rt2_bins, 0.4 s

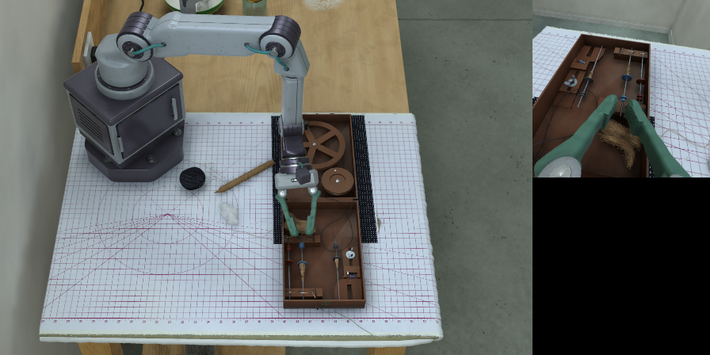R 452 79 42, 61 -46 -64, -69 -70 -16, 14. Camera 1154 -712 1580, -44 43 -79, 70 71 0

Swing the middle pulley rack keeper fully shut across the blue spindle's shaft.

0 130 130 130 128 128 128 219
